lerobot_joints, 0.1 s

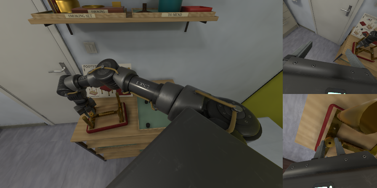R joints 90 -9 -117 48 -69 18 -38, 613 -20 912, 0 1 -100, 15 -99 -1, 31. L joints 1 108 26 139 -55 -7 -48, 473 393 1266, 79 -17 -59, -27 -96 -9, 110. Torso joints 793. Base. Head -41 46. Camera 111 -52 1490, 52 -45 -72, -66 -76 0
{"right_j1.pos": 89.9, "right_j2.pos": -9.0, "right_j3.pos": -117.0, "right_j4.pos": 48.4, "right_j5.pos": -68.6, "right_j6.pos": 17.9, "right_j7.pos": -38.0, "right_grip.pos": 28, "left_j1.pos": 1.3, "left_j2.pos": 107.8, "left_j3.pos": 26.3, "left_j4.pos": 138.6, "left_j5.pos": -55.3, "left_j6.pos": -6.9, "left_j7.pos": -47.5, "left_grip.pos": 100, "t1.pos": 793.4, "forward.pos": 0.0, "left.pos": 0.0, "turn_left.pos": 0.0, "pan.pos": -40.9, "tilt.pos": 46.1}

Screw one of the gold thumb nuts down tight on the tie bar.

{"right_j1.pos": 89.7, "right_j2.pos": -8.9, "right_j3.pos": -116.6, "right_j4.pos": 48.1, "right_j5.pos": -69.0, "right_j6.pos": 17.5, "right_j7.pos": -36.4, "right_grip.pos": 0, "left_j1.pos": 1.4, "left_j2.pos": 107.7, "left_j3.pos": 26.3, "left_j4.pos": 138.7, "left_j5.pos": -55.3, "left_j6.pos": -6.9, "left_j7.pos": -47.5, "left_grip.pos": 100, "t1.pos": 793.3, "forward.pos": -0.1, "left.pos": 0.0, "turn_left.pos": 0.0, "pan.pos": -40.9, "tilt.pos": 46.1}
